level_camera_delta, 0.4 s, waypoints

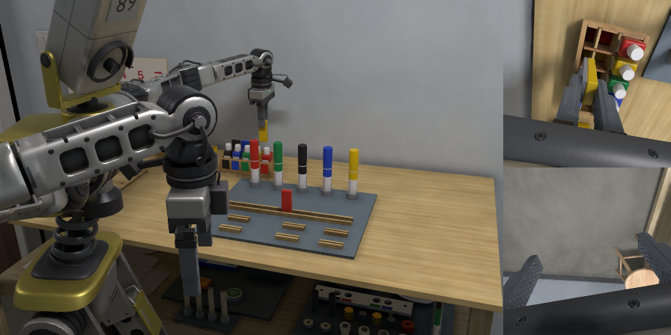R -86 397 629, 0 100 0, 6 0 100, 110. L 18 546 1696, 0 100 0, -37 0 -93, 15. Base. Camera 1524, -1 38 92, 100 4 0

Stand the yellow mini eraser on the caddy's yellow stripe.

R499501499 L501523502501500500494 B500500500
